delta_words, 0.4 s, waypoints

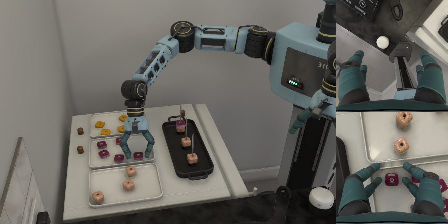R -113 799 931, 3 91 -41, -100 1 -6, 46, tips 19 -31 131, 19 31 131, -19 31 131, -19 -31 131. L 379 553 700, 0 100 0, -71 0 70, 112, tips 19 66 131, 19 -66 131, -19 -66 131, -19 66 131. Base. Camera 837, -1 56 83, 100 1 0

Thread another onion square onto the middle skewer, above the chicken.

R left 1 down 11 away 1 tipaway 0 open 1i500500500m500500500r500500500 L right 0 B500500500
